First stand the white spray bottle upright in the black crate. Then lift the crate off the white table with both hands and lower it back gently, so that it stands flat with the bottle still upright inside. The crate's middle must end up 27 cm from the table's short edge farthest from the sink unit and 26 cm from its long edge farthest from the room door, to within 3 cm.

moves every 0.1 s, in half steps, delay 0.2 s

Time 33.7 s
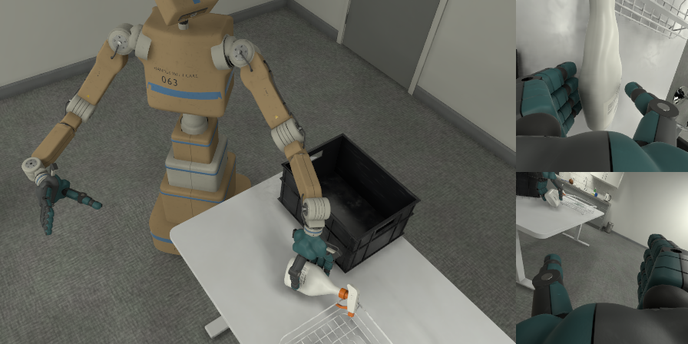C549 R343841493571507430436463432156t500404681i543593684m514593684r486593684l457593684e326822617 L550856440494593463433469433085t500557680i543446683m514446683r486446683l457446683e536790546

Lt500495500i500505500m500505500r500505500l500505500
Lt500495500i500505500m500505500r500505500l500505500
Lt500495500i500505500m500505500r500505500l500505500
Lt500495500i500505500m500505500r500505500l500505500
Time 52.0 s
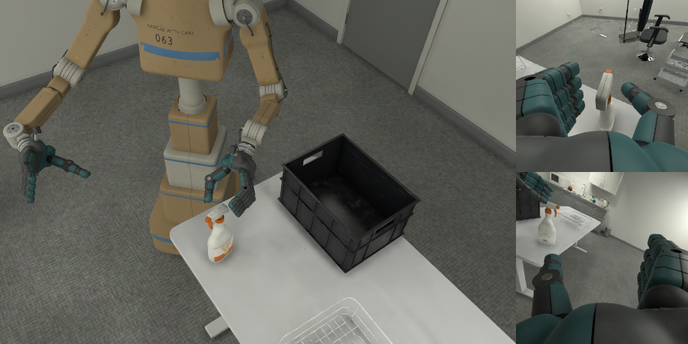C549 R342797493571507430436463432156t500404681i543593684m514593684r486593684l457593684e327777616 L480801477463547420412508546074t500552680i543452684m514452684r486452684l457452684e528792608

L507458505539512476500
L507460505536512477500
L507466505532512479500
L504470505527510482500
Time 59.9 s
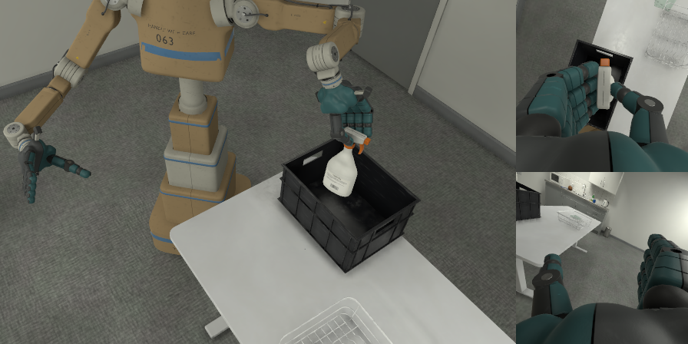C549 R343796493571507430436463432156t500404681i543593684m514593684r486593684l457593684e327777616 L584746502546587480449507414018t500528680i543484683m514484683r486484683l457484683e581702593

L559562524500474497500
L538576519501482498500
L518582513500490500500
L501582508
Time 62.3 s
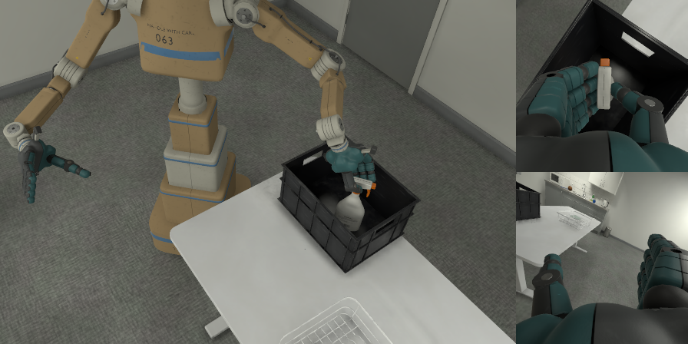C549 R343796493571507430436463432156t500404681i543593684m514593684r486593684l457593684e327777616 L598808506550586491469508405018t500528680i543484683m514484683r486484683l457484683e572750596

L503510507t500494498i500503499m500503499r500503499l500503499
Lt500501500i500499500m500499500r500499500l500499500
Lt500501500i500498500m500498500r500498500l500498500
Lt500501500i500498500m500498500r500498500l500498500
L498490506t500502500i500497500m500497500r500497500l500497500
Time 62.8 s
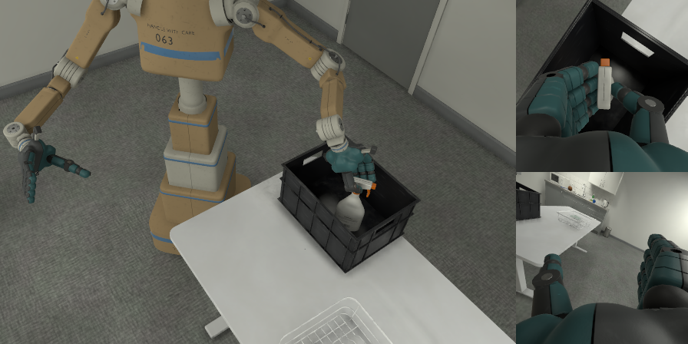C549 R342796493571507430436463432156t500404681i543593684m514593684r486593684l457593684e327777616 L598809506550586490469508405020t500529680i543483683m514483683r486483683l457483683e572751596

L493472507t500506500i500493500m500493500r500492500l500493500
L490452507t500513500i500485500m500485500r500484500l500485500
L487440508t500520500i500483500m500483500r500483500l500483500
L494428508500502503500t500516500i500484500m500484500r500484500l500484500
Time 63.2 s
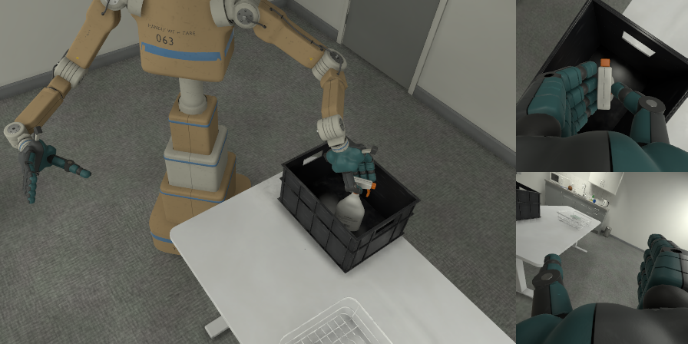C549 R343796493571507430436463432156t500404681i543593684m514593684r486593684l457593684e327777616 L598806506550586491469508405029t500533680i543478683m514478683r486478683l457478683e574747596

L507426507502508504500t500508500
L546446511504520508500t500501500
L582472512507534515500t500497500
L601492513506538519500
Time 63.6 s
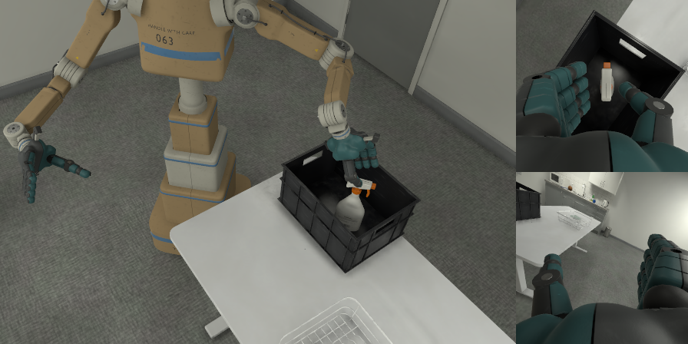C549 R343796493571507430436463432156t500404681i543593684m514593684r486593684l457593684e327777616 L598792507548587489464508407061t500547680i543460684m514460684r486460684l457460684e581731599

L604504512505538518500
R499498502 L597516512502536514500
L591526510504534512500
L579534509503530510500
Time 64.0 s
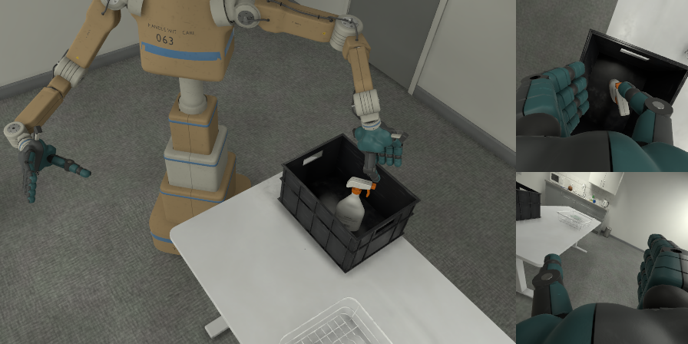C549 R343796494571507430436463432156t500404681i543593684m514593684r486593684l457593684e327777616 L620792509531593482439506421060t500545680i543459684m514459684r486459684l457459684e584719602

L567536508503524507500
L554532511502518504500
L540528509502514504500
L529522508502512501500
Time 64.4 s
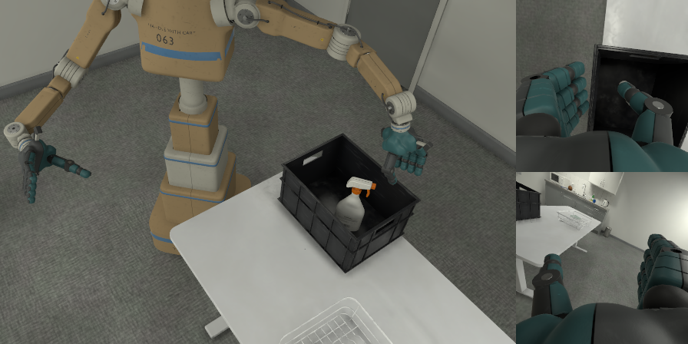C549 R343796493571507430436463432156t500404681i543593684m514593684r486593684l457593684e327777616 L636800510518596479423501436060t500545680i543459684m514459684r486459684l457459684e580728594

L515518506500508500500
L505510506501504498500
hold
hold
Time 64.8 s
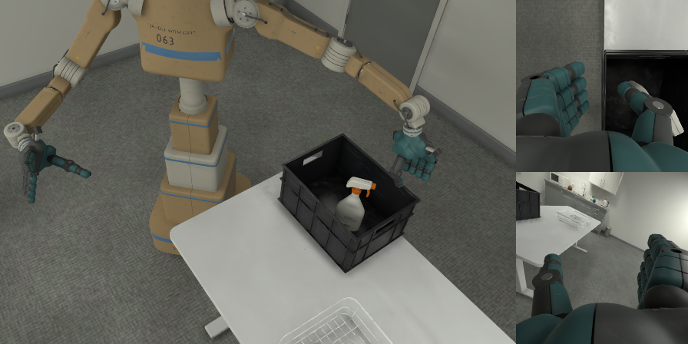C549 R343796493571507430436463432156t500404681i543593684m514593684r486593684l457593684e327777616 L642805511514597478418499443060t500545680i543459684m514459684r486459684l457459684e576731585

hold
hold
hold
L493494507
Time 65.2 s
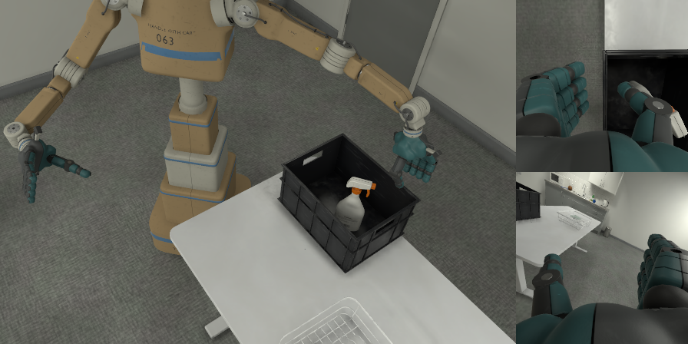C549 R343796493571507430436463432156t500404681i543593684m514593684r486593684l457593684e327777616 L642806511514597479418500443060t500545680i543459684m514459684r486459684l457459684e576731585

L490494507
hold
hold
hold
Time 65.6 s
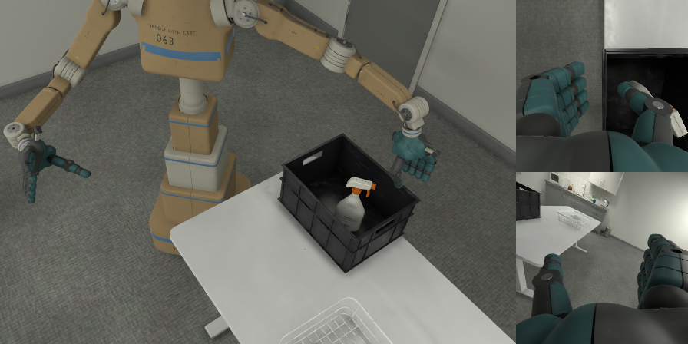C549 R343796493571507430436463432156t500404681i543593684m514593684r486593684l457593684e327777616 L642806511515597479418500443060t500545680i543459684m514459684r486459684l457459684e577731587

hold
R498498503
R498502503
R498508503e503508490 Le497508493
R499512502e501516491 Le499512494
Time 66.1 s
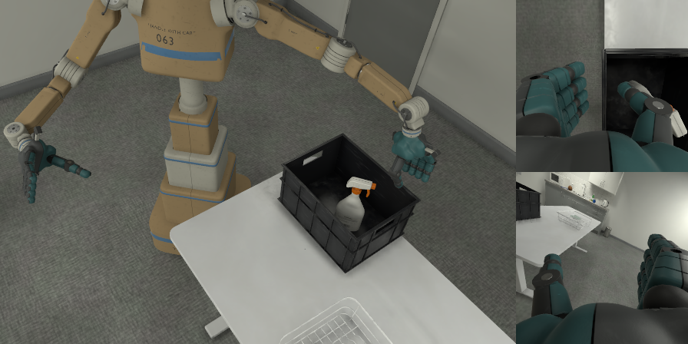C549 R343797493571507430436463432156t500404681i543593684m514593684r486593684l457593684e327777616 L642806511514597479418500443060t500545680i543459684m514459684r486459684l457459684e577731587

R498518503e503522492 Le501514496
R498520503e503522492 L497490505e501512496
R498524503e503526492 Le501516496
R499528502e503530492 Le501518496
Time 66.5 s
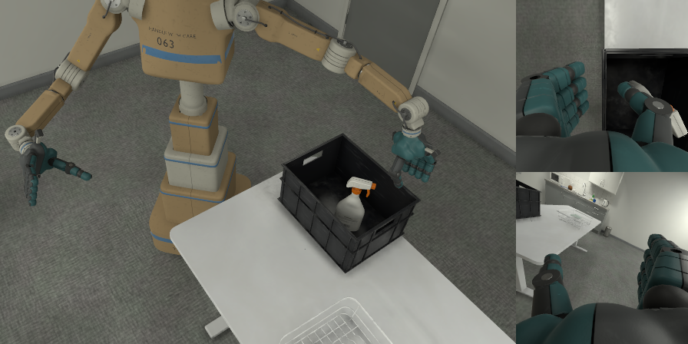C549 R343801493571507430436463432156t500404681i543593684m514593684r486593684l457593684e327781616 L642806511515597479418500443060t500545680i543459684m514459684r486459684l457459684e578733589

R499530502e503534492 Le502520494
R500532503e503536492 L495494504e502520494
R499536504e503538492 Le502522494
R498540503e503538492 Le500522493
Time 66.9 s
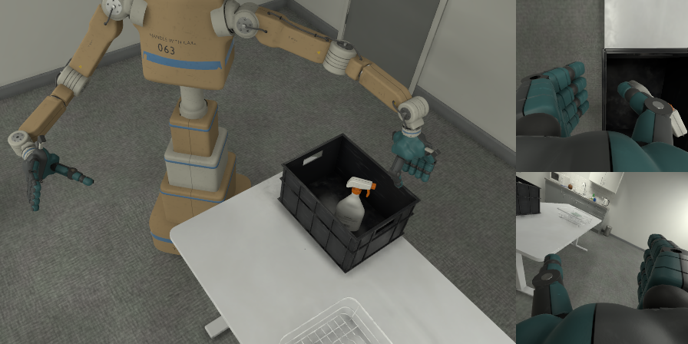C549 R343809493571507430436463432156t500404681i543593684m514593684r486593684l457593684e327789616 L641806511515597479418500443060t500545680i543459684m514459684r486459684l457459684e580736590

R498540503e504540491 L497494505e500524493
R499540502e504540491 Le499524492
R499540502e503540492 Le499524492
R498540503e503540492 Le499524492
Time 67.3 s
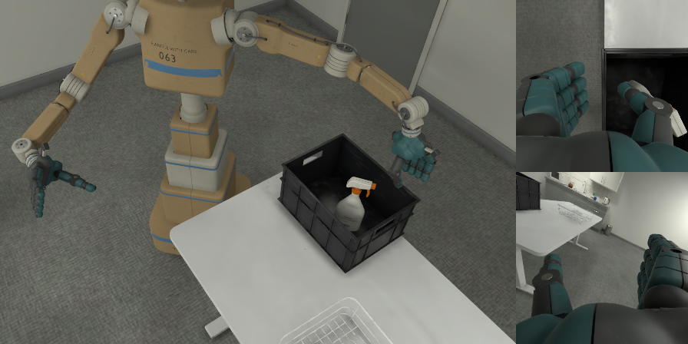C549 R343818493571507430436463432156t500404681i543593684m514593684r486593684l457593684e327798615 L641805511515597479418500443060t500545680i543459684m514459684r486459684l457459684e581740591

R498540503e503540492 Le498526489
R498540503e503540492 L497496505e498526489
R499538502e502540494 Le498526489
R500534503e502540494 Le498526489
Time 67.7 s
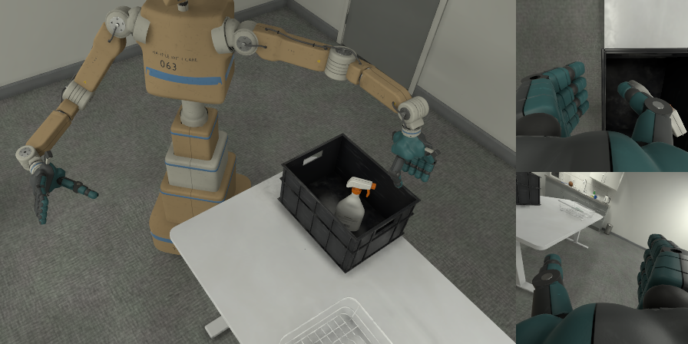C549 R343828493571507430436463432156t500404681i543593684m514593684r486593684l457593684e327807615 L642805511515597479418500443060t500545680i543459684m514459684r486459684l457459684e581744592

R500532503e501538496 Le496526488
R498530503e499538494 Le496526488
R498526503e498536496 L495498507e496526488
R498520503e499528494 Le496522488
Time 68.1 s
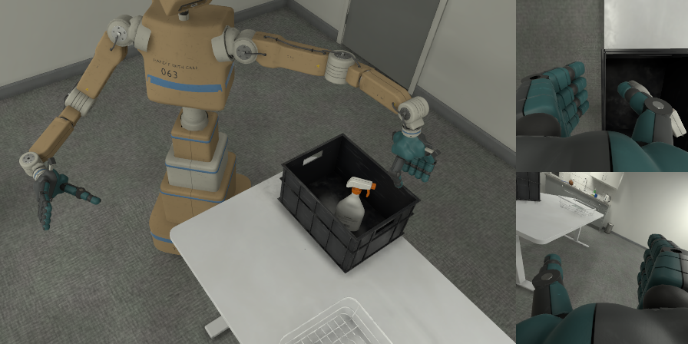C549 R343836493571507430436463432156t500404681i543593684m514593684r486593684l457593684e327816616 L642805511515597479418500443060t500545680i543459684m514459684r486459684l457459684e581748591

R499516502e500520493 Le496520488
R499514502e503514492
R499510502e503510492
R498504503e503506492
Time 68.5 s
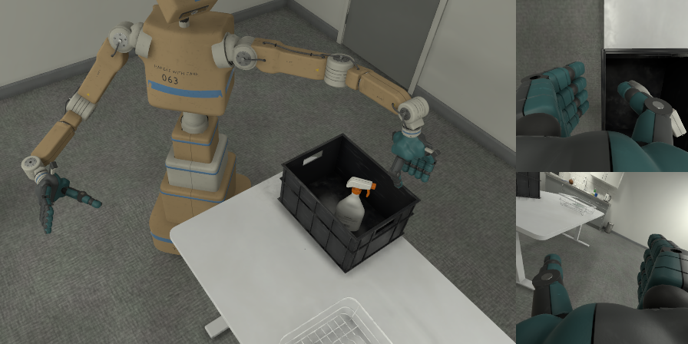C549 R343840493571507430436463432156t500404681i543593684m514593684r486593684l457593684e326821616 L641805511514597479418500443060t500545680i543459684m514459684r486459684l457459684e581750591

hold
hold
L495500507i500501500m500501500r500501500l500501500
Rt500506500i500494500m500494500r500494500l500494500 L497510505t500495500i500505500m500505500r500505500l500505500
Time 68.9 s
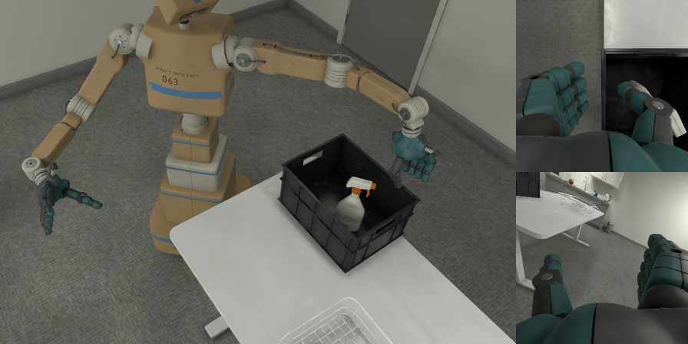C549 R343841493571507430436463432156t500404681i543593684m514593684r486593684l457593684e326822616 L641805511514597479418500443060t500545680i543459684m514459684r486459684l457459684e581750591

Rt500511500i500489500m500489500r500489500l500489500 L498520503
Rt500511500i500489500m500489500r500489500l500489500 L498530503t500495500i500505500m500505500r500505500l500505500
Rt500510499i500489500m500489500r500489500l500489500 L498538503t500495500i500505500m500505500r500505500l500505500
Rt500509499i500489500m500489500r500489500l500489500 L498544503t500495500i500505500m500505500r500505500l500505500
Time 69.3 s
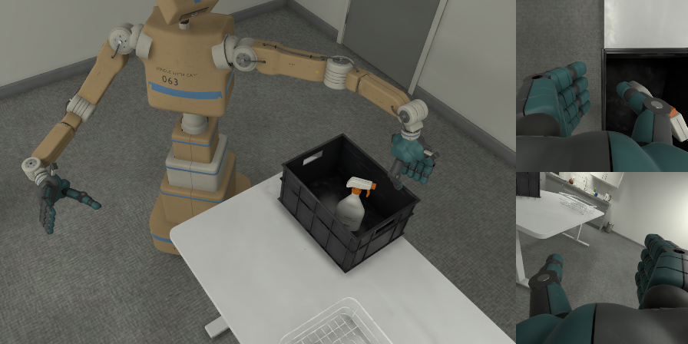C549 R343841493571507430436463432145t500413681i543583684m514583684r486583684l457583684e326822616 L642810511514597479418500443052t500541680i543464684m514464684r486464684l457464684e581753590

Rt500510499i500489499m500489499r500489499l500489499 L498544503t500495500i500505500m500505500r500505500l500505500
Rt500510499i500490499m500490499r500490499l500490499 L496540502t500495500i500505500m500505500r500505500l500505500
Rt500510500i500489500m500489500r500489500l500489500 L497532500t500495500i500505500m500505500r500505500l500505500
Rt500511500i500488500m500488500r500488500l500488500 L498526503t500495500i500505500m500505500r500505500l500505500
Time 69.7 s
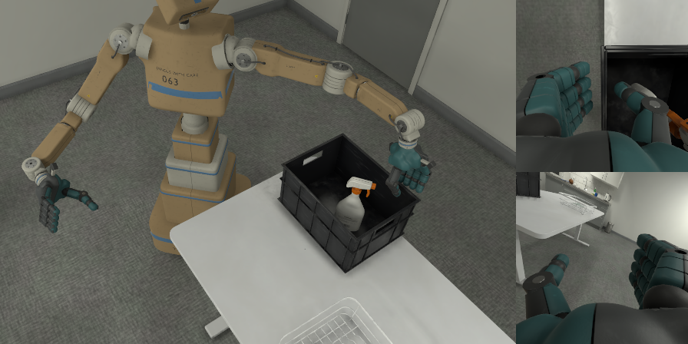C549 R343841493571507430436463432120t500424681i543570683m514570683r486570683l457570683e326822616 L642821510514597479418500443041t500537680i543469684m514469684r486469684l457469684e581759590

Rt500511500i500488500m500488500r500488500l500488500 L499522504t500495500i500505500m500505500r500505500l500505500
Rt500511500i500488500m500488500r500488500l500488500 L498516503t500495500i500505500m500505500r500505500l500505500
R500498503t500511500i500488500m500488500r500488500l500488500 L496510502t500495500i500505500m500505500r500505500l500505500
R504496501t500511500i500488500m500488500r500488500l500488500 L497502505t500495500i500505500m500505500r500505500l500505500
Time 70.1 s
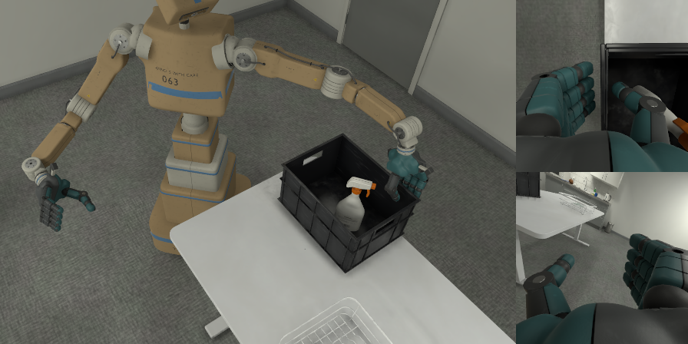C549 R343841493571507430436463432096t500435681i543556684m514556684r486556684l457556684e326822616 L642827510514597479418500443030t500532680i543475684m514475684r486475684l457475684e580762589

R510492500503498500500t500511500i500488500m500488500r500488500l500488500 Lt500495500i500505500m500505500r500505500l500505500
R514490500504498501500t500511500i500488500m500488500r500488500l500488500 Lt500495500i500505500m500505500r500505500l500505500
R519488501504498501500t500511500i500495500m500495500r500495500l500495500 Lt500495500i500505500m500505500r500505500l500505500
R522488501506498502500t500512500i500495500m500495500r500495500l500495500 Lt500495500i500505500m500505500r500505500l500505500
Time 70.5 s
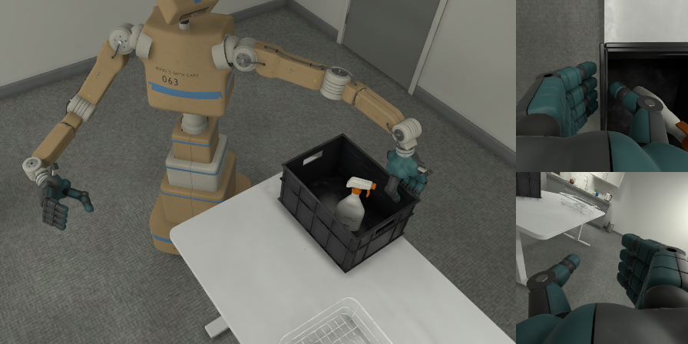C549 R345840493571508430437464431070t500446681i543542684m514542684r486542684l457542684e327822616 L642827510514597479418500443019t500527680i543481683m514481683r486481683l457481683e580763589

R524486497506498502500t500502500i500499500m500499500r500499500l500499500 L497496505t500495500i500505500m500505500r500505500l500505500
R528484498507496500500t500505499i500495499m500495499r500495499l500495499 Lt500495500i500505500m500505500r500505500l500505500
R533482499509496501500t500503500i500499500m500499500r500499500l500499500 Lt500495500i500505500m500505500r500505500l500505500
R537482497510496503500t500505500 Lt500501500i500505500m500505500r500505500l500501500
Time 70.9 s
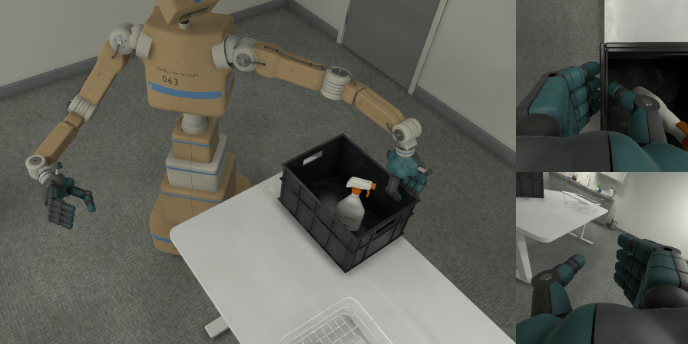C549 R351838492573513432439467428059t500453681i543538684m514538684r486538684l457538684e328823616 L642827510514597479418500443009t500522680i543487684m514487684r486487684l457487684e580763589

R540480496510496503500t500505500 Lt500496498i500502499m500502499r500502499l500502499
R542478496510494503500t500508498i500497499m500497499r500497499l500497499 Lt500487495i500504498m500505498r500505498l500504498
R545478495510494503500t500502500i500501500m500501500r500501500l500501500 Lt500478490i500507496m500508496r500508496l500507496
R549476496513494502500t500501500i500501500m500501500r500501500l500501500 Lt500477490i500509496m500509496r500509496l500509496
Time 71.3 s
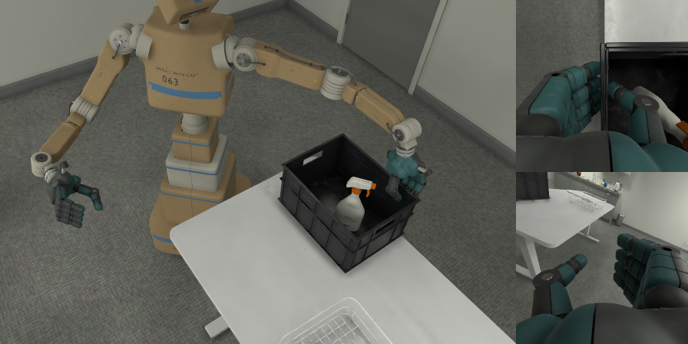C549 R360835491574520436442472424053t500458680i543537683m514537683r486537683l457537683e330824614 L642827510515597479418500443006t500521680i543489684m514489684r486489684l457489684e580763589

R552474495513494502500i500501500m500501500r500501500l500501500
R552474495513492502500 Li500509496m500509496r500509496l500509496
R552476495513492502500
R551474494515494503500
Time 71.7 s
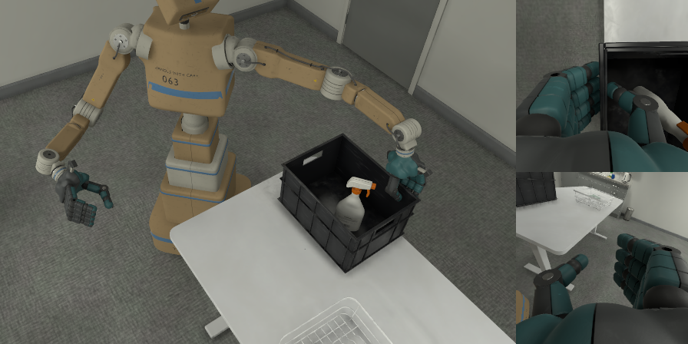C549 R371830490577527442446480419052t500459680i543537683m514537683r486537683l457537683e334824609 L642828510515597479417500444004t500519679i543490683m514490683r486490683l457490683e580763589

R551474494514494505500
R551474494512494504500
R552474495513494502500
R552474495513494502500 L492494504
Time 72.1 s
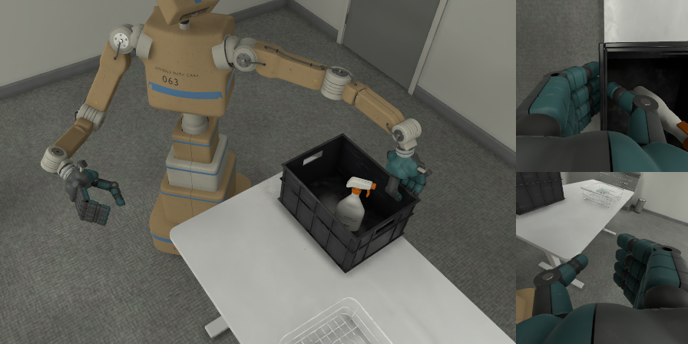C549 R383825488578535449450487414052t500459680i543537683m514537683r486537683l457537683e339824602 L642828510515597479417500444003t500519679i543490683m514490683r486490683l457490683e580763589

R552474495513492502500 L483494503499496502500
R552474495513492502500 L473494500
R551474494514494505500 L462494498499496502500
R551476494514494505500 L453494497499494502500
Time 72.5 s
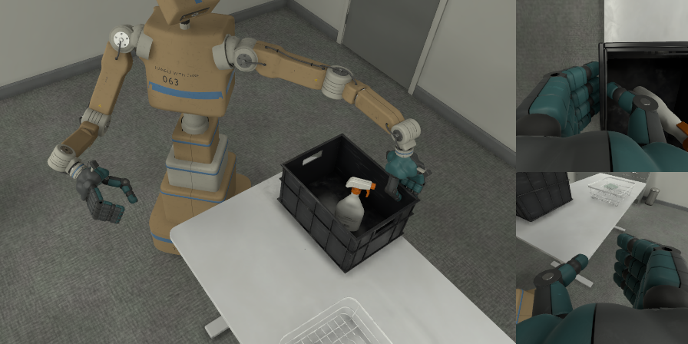C549 R396820486580542457454496411052t500459680i543537683m514537683r486537683l457537683e346822593 L640828509515597479418501443003t500519679i543489683m514489683r486489683l457489683e581762591

R551474494513494502500 L447494495498494503500
R551476494513494502500 L439494493498494503500
R551476494513494502500 L433496494498492503500
R552474495513494502500 L425496491498492503500
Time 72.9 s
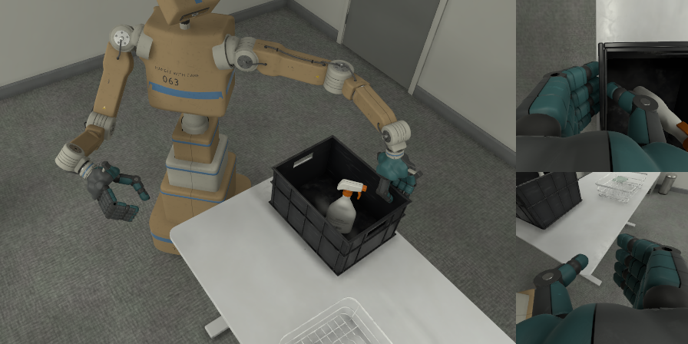C549 R407816485580548465458504409052t500459680i543537683m514537683r486537683l457537683e354818583 L631827507516597480420501441003t500519679i543489683m514489683r486489683l457489683e583759596

R552474495514494505500 L421496491498492503500
R552474495514494505500 L416496490498492503500
R552474495513494502500 L415496489499490504500
R551474494513494502500 L415496489499490504500
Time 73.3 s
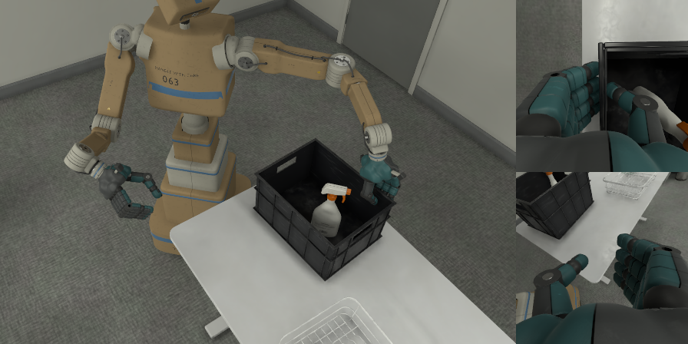C549 R419811483580554475462514408052t500459680i543537683m514537683r486537683l457537683e363812574 L615827504518596480423501437003t500519679i543489683m514489683r486489683l457489683e583754599

R551476494512494504500 L415496489498492503500
R548476495512494504500 L415496489498492503500
R544476497510496503500 L415496489498492503500
R541478497510496503500 L414494486498492503500
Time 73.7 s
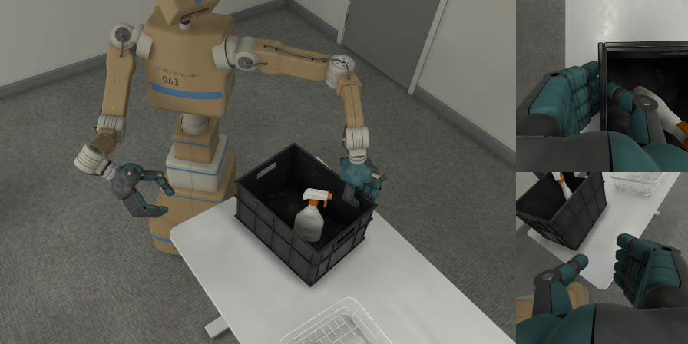C549 R431807481580558485466522409052t500459680i543537683m514537683r486537683l457537683e371804567 L597827501519596482426501432003t500519679i543489683m514489683r486489683l457489683e583757597

R538480498510496503500 L416494487498492503500
R534480497509496501500 L418494488498492503500
R533482499507496500500 L420494488498492503500
R530484499506498502500 L426494487498492503500
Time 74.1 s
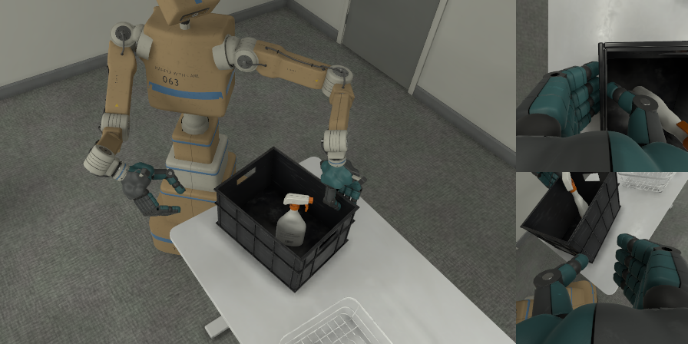C549 R440803480580560492469529410052t500459680i543537683m514537683r486537683l457537683e376797561 L580827498519596482430501429003t500519679i543489683m514489683r486489683l457489683e581767592

R527484500506498502500 L432494489498492503500
R524484500506498502500 L440494492499494502500
R519486501504498501500 L449494493499496502500
R516488502504498501500 L457494494498496503500
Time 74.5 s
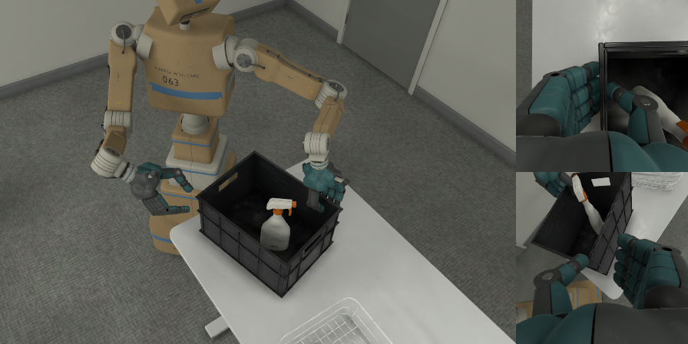C549 R447801479579561497471534411052t500459680i543537683m514537683r486537683l457537683e381790558 L566827495520597483433501425003t500519679i543489683m514489683r486489683l457489683e575779585

R513490502 L465494495499496502500
R510490503503500500500 L473494496499496502500
R508492503503500500500 L480494498i500510496l500511495
R505494503 L490494500
